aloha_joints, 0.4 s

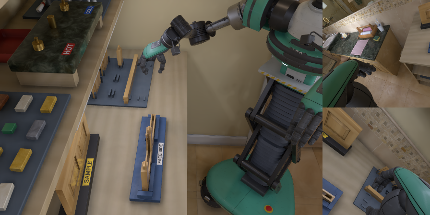R joints 22 50 -4 120 22 -115 54, 427 -408 1126, -8 -7 -99, 67 -74 0, 39, tips 15 20 124, 24 74 125, 6 74 125, -10 40 66, -22 39 60. L joints 77 45 -42 111 60 -107 47, 480 184 1291, 0 0 -100, -100 0 0, 96, tips 15 12 123, 21 -106 124, 4 -106 125, -13 -107 122, -28 -104 102. Torso joints 388. Base. Camera 1088 294 1836, -51 -51 -69, -70 71 0
[1.337, 0.782, -0.736, 1.936, 1.044, -1.861, 0.815, 1.00, 0.015, 0.012, 0.123, 0.021, -0.106, 0.124, 0.004, -0.106, 0.125, -0.013, -0.107, 0.122, -0.028, -0.104, 0.102, 0.378, 0.873, -0.061, 2.092, 0.379, -2.004, 0.950, 0.40, 0.015, 0.020, 0.124, 0.024, 0.074, 0.125, 0.006, 0.074, 0.125, -0.010, 0.040, 0.066, -0.022, 0.039, 0.060, 0.388, 0.000, 0.000, 0.000]

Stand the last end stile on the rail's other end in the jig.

[1.338, 0.782, -0.736, 1.936, 1.043, -1.861, 0.815, 1.00, 0.015, 0.012, 0.123, 0.021, -0.106, 0.124, 0.004, -0.106, 0.125, -0.013, -0.107, 0.122, -0.028, -0.104, 0.102, 0.015, 0.960, 0.339, 2.098, 0.452, -1.878, 0.778, 0.40, 0.015, 0.020, 0.124, 0.024, 0.074, 0.125, 0.006, 0.073, 0.125, -0.010, 0.040, 0.066, -0.021, 0.039, 0.060, 0.388, 0.000, 0.000, 0.000]
